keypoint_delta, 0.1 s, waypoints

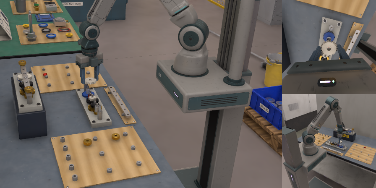R -186 767 1608, 0 100 1, 80 0 60, 56. Base. Camera 870, 2 46 89, 100 -5 0

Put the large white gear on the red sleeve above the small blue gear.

R503512477511500501489501497 B500500500
